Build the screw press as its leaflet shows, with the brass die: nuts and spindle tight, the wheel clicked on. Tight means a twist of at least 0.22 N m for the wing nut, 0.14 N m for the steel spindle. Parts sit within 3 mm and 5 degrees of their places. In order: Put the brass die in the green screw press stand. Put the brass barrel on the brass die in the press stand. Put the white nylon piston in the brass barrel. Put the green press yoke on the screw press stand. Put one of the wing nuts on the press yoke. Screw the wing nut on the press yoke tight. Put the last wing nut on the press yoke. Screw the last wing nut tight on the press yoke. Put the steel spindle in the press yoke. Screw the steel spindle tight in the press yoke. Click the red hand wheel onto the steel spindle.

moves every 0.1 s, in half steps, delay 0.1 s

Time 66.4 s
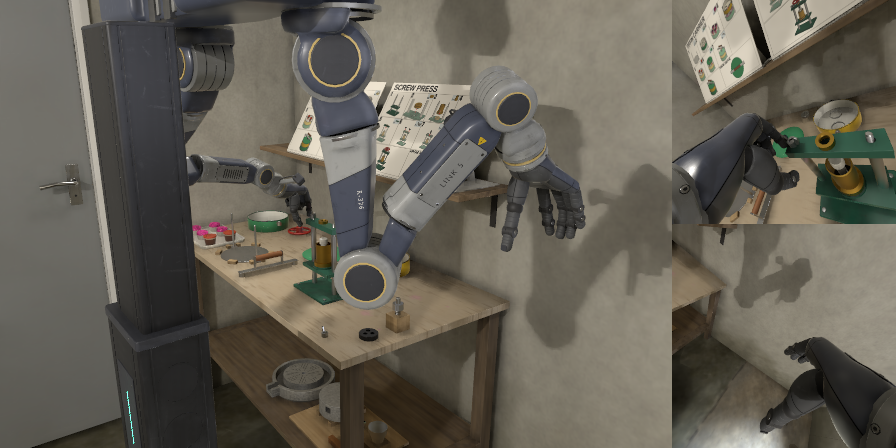C516 R571564447500600500580500559096t515488623i521606624m504606625r487607622l472604602e510574439 L476610641524595521458530415025t515482625i515429625m507456574r490460566l478460559e398558552

Li500494500
hold
L501496498i500496500
L511498497i501497500
L525498492
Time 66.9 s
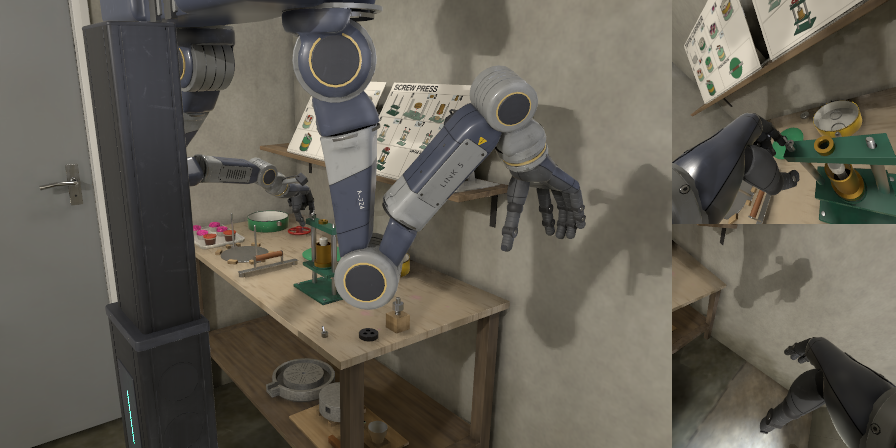C516 R571564446500600500580500559096t515488623i521606624m504606625r487607622l472604602e510574439 L477610642524595521458530414027t515482625i514424625m507456574r490460566l478460559e399559553

L527498482
L522498473
L510498470
L498498467i501502500
L485498469
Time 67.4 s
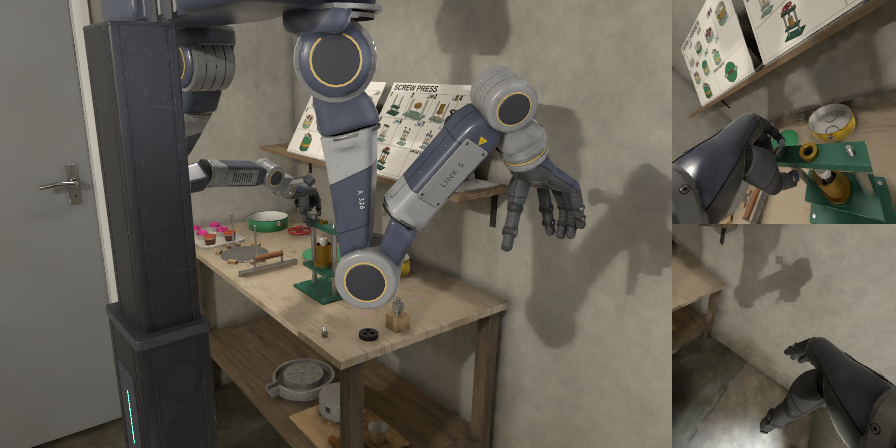C516 R572564447500600500580500559096t515488623i521606624m504606625r487607622l472604602e510574439 L482610638524595522458530414030t515482625i514419625m507456574r490460566l478460559e403563549

L475498475i501505500
L470500488i501507500
L467500502i500508500
L467500516i499508499
L471500525i499506499e480476528
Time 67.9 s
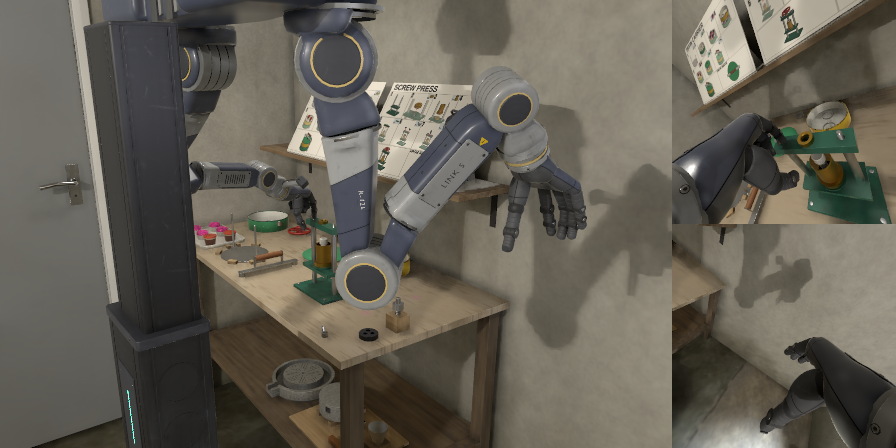C516 R572564446500600500581500559096t515488623i521606624m504606625r487607622l472604602e510574439 L477610633525594522457531415028t515482625i517422626m507456574r490460566l478460559e399562544

L481500532
L495500534i498500500
L511502530
L524502521i498495501
L530500506i499494501
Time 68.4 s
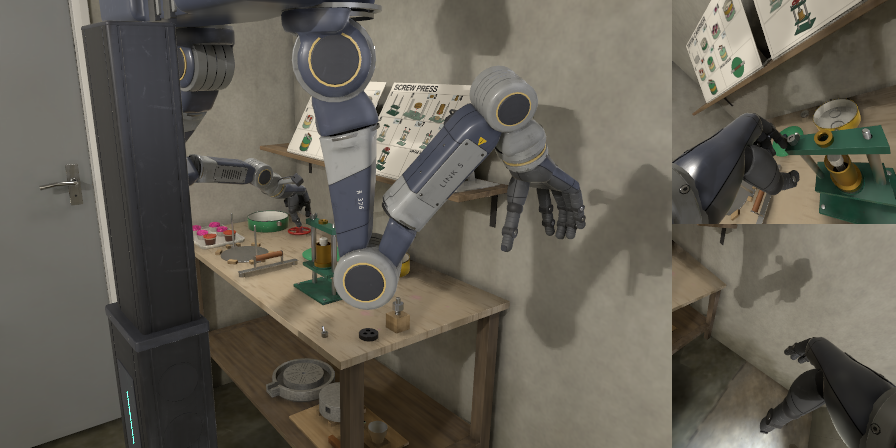C516 R571564446500600500580500559096t515488623i521606624m504606625r487607622l472604602e510574439 L475610640524595522458530415024t515482625i515430624m507456574r490460566l478460559e397558551

L531498493i499493501
L525498482
L520498470i500495500
L509496467i501498500
L496496466
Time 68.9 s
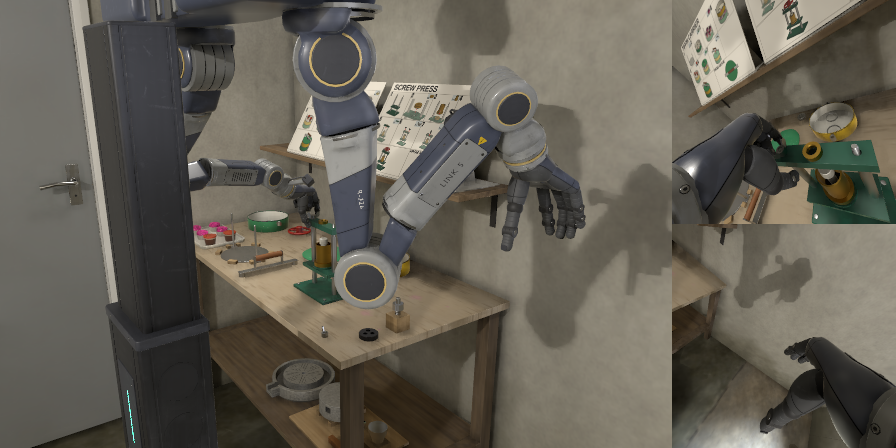C516 R571564447500600500580500559096t515488623i521606624m504606625r487607622l472604602e510574439 L481610639524595522458530414029t515482625i513421626m507456574r490460566l478460559e403562550

L485498469i502503500
L475498477i502506500
L468498490i502508500
L464498505i500509499
L466500518i499508499
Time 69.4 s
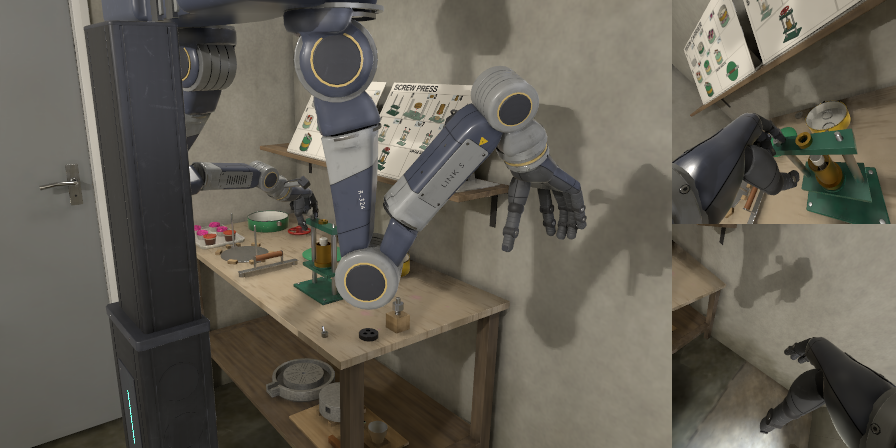C516 R572564446500600500581500559096t515488623i521606624m504606625r487607622l472604602e510574439 L478610633525594522457531415030t515482625i517419626m507456574r490460566l478460559e400563543

L474500528i499506499
L487498534493498511500i498503500
L503494536482496520500i498500500e513470576
L520492528475484525500i498497500e537476580
L532490519471466525500i498495501e563488574
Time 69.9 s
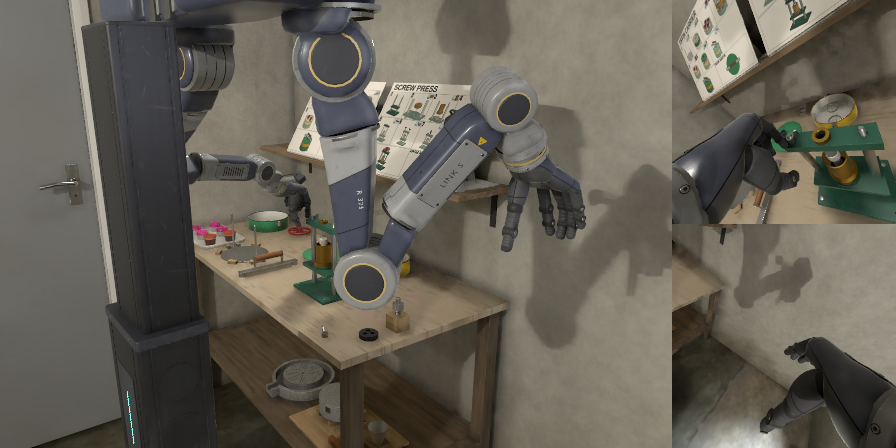C516 R571564446500600500580500559096t515488623i521606624m504606625r487607622l472604602e510574439 L474609639517597516456522413024t515482625i516430625m507456574r490460566l478460559e398557554

L536492511475438518500i499493501e585500563
L533494509485412511500i500493501e600502553
L523496508492398506500e605496548
L506496510497396503500i501497500e602486545
L498498508501424502500i501500500e574484532
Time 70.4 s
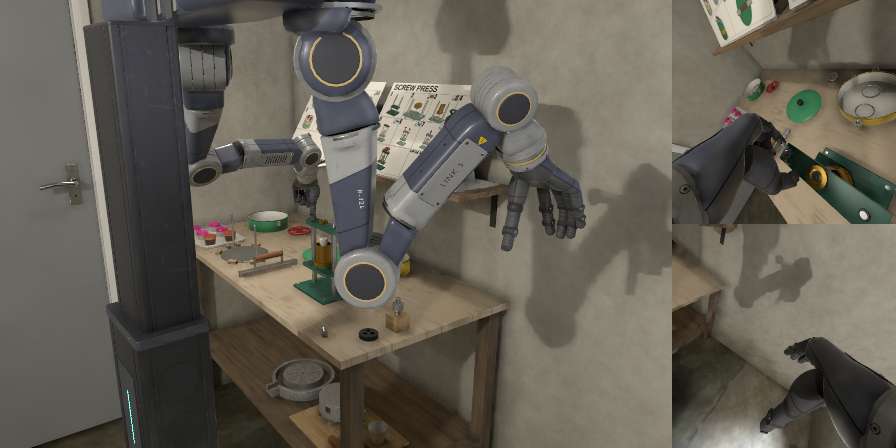C516 R572564447500600500580500559096t515488623i521606624m504606625r487607622l472604602e510574439 L481608643500600499516499401028t515482625i514423626m507456574r490460566l478460559e420555570

L497498503502466501500i500501500
Li500502500
hold
Lt500499500i500501500
L500498500500494500500t500495500i500506500
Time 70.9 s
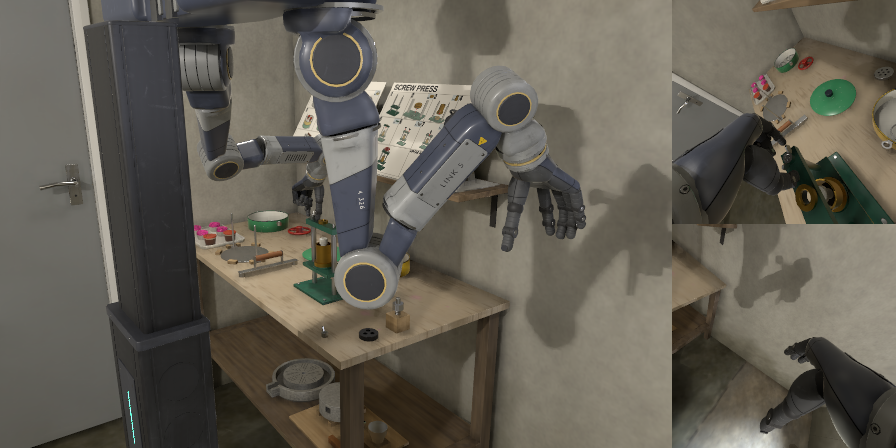C516 R571564446500600500580500559096t515488623i521606624m504606625r487607622l472604602e510574439 L481608644500600500549500413028t515482625i515423626m507456574r490460566l478460559e430553574

L501498498500486500500
L501498498500482500500t500495500i500506500
L499498498500478500500t500496500i500506500
L497498497500478500500t500495500i500506500
L497498497500482500500t500495500i500506500
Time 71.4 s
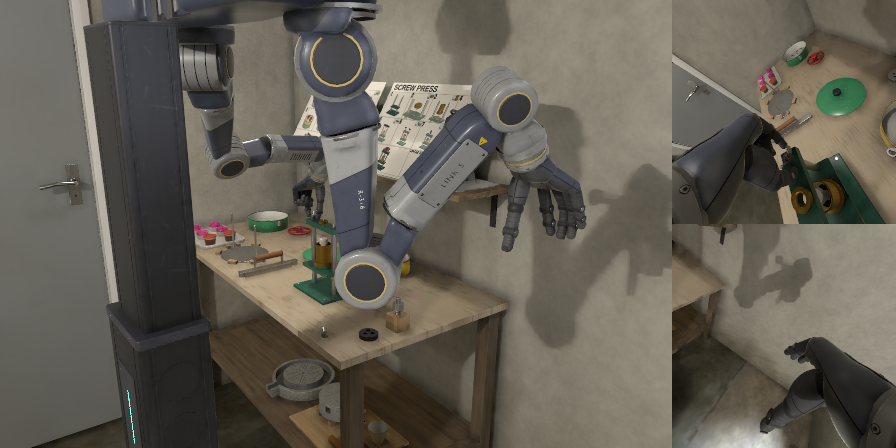C516 R572564446500600500580500559096t515488623i521606624m504606625r487607622l472604602e510574439 L481608644500600500560499420018t515477625i515431626m507456574r490460566l478460559e433552575

L499498498500488500500t500495500i500506500
L501498498500492500500t500495500i501506500
Lt500495500i501507500
L499498498500502500500t500495500i501507500
L499498498502506501500t500498499i500503499
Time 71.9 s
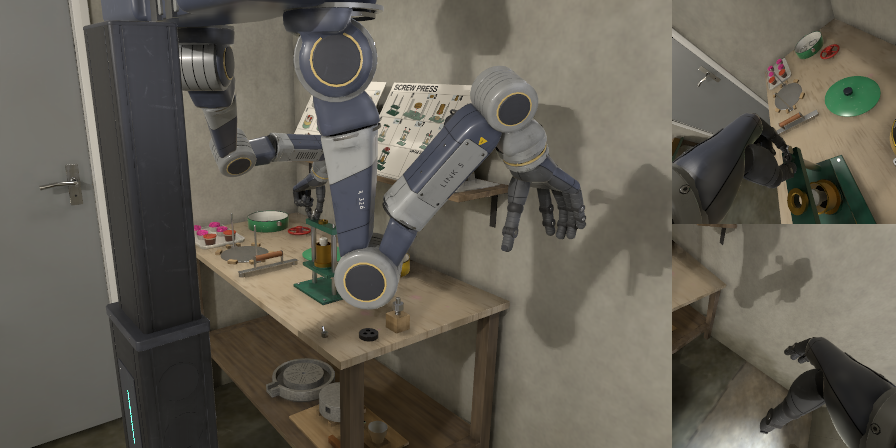C516 R571564446500600500580500559096t515488623i521606624m504606625r487607622l472604602e510574439 L481608644500600499568499427007t515470625i516440626m507456574r490460566l478460559e437552576

L499500498502508501500t501488496i502512495m500500499r500500499l501500499
L499500498500512500500t502477492i504522490m500500497r500500497l501500497
L499498498500518500500t503471488i505528486
L498498499500532500500i505526487m500500497r500500497
L500498500500548500500i504527487m500500497r500500497l500500498e455508488
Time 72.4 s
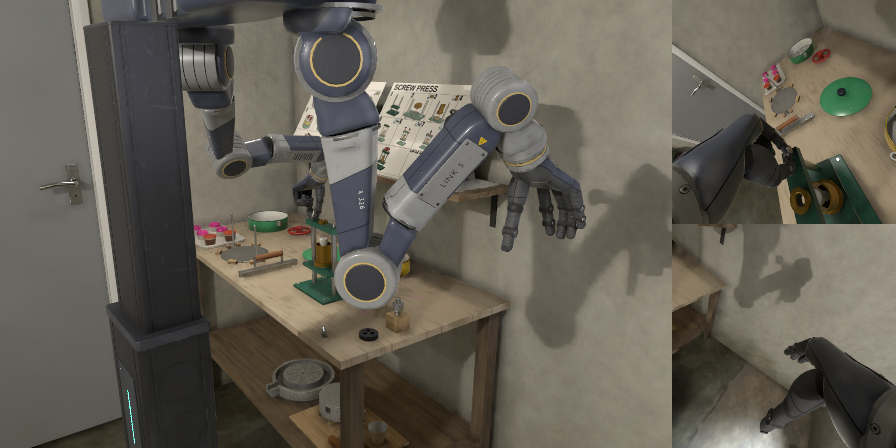C516 R571564446500600500580500559096t515488623i521606624m504606625r487607622l472604602e510574439 L481608644500600500561500420004t515468624i517442625m507456572r490460563l479460557e434553575

L500498500500562500500m500500497l500500498
L500498500500576500500t501481493i504519492m500500497r500500497l500499498
L500498500501582498500t499483495i503517494m500500497r500499497l500499498e433502479
L502498499501584498500t498481493i503520492m500500497l500499498
L504498499500586500500t498478492i501523490m500500497r500499498l500499498
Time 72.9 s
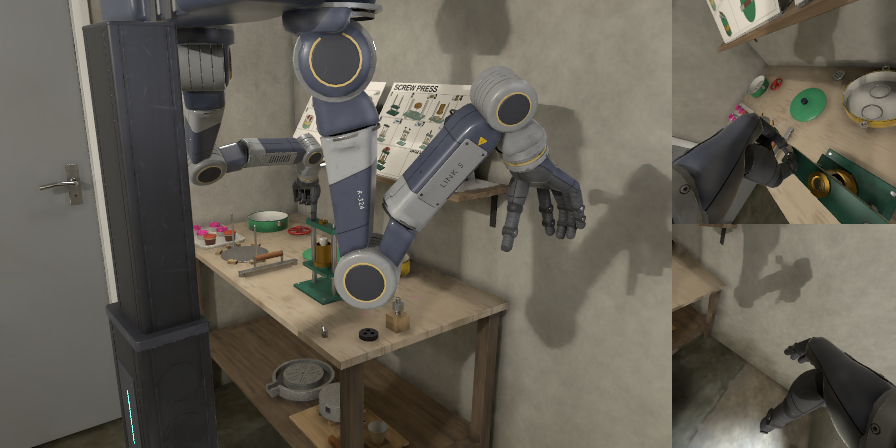C516 R571564446500600500580500559096t515488623i521606624m504606625r487607622l472604602e510574439 L481608644499600500503500400004t518468624i519442626m507456567r490460559l479460554e418555570

L505500497498586499500t498475490i502525488m500500497r500499498l500499498e452470510
L505500495499582498500t498472488i501527486
L504500493501576498500t496472488m500499498r499499499
L502498494500572500500i505528487r499499499
L502498492498572499500t492473489
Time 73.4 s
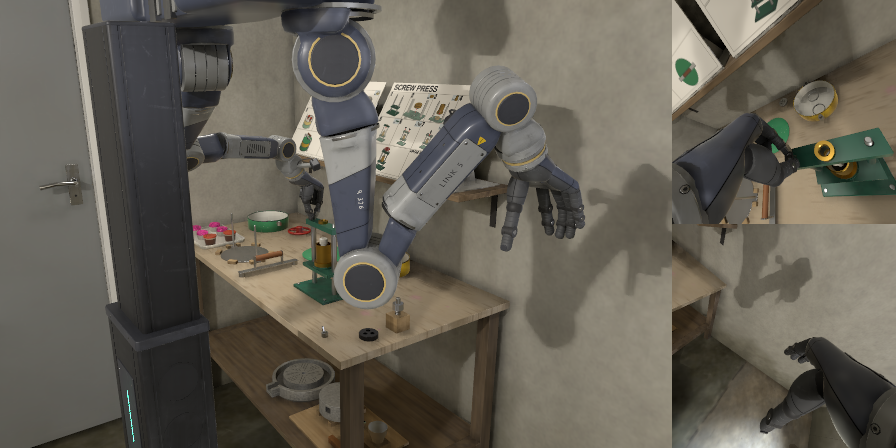C516 R571564447500600500580500559096t515488623i521606624m504606625r487607622l472604602e510574439 L481608645499600500433500426003t523467624i516443625m507456563r490458556l478458551e407548572

L502498492498572499500
L503498490500570500500t489473489i505529486r500499500
L503498490500564500500
L503498490498544499500t486474489i506530485
hold
